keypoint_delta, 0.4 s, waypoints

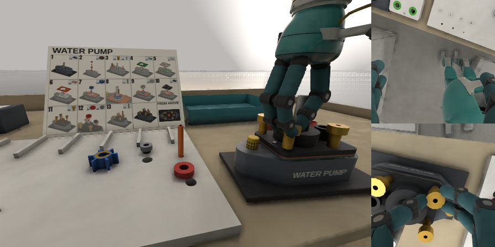R 165 76 229, 1 100 0, -93 1 -36, 16, tips 0 -16 144, 12 17 146, -12 17 146. L -355 -211 -18, 0 100 0, 88 0 48, 126, tips 0 75 145, 12 -74 147, -12 -74 147. Base. Head -29 18. Camera 187, 0 31 95, 100 0 0

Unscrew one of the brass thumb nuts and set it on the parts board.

R500500496506500490492500510t500497500i500501500m500502500 L500500500 B500500500 E501499
